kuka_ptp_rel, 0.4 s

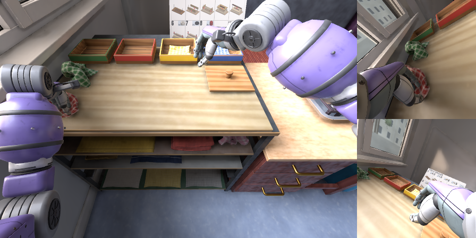R joints 101 37 -57 97 48 -57 45, 667 -67 178, 24 32 -92, 93 21 31, 20, tips 15 29 125, 21 65 125, 4 64 125, -13 65 122. L joints 60 19 9 100 -3 -91 16, 580 398 37, 0 11 -99, -86 -51 -6, 20, tips 15 -29 125, 21 -65 126, 4 -64 125, -13 -65 122. Torso joints 299. Base. Head 0 50. Camera 196 0 435, 64 0 -77, 0 -100 0

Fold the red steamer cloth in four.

R: GRIP(20.1)
L: PTP_REL {A1 -0.59, A2 -0.13, A3 -0.43, A4 -0.91, A5 -0.57, A6 1.16, A7 0.23}
L: GRIP(21.0)
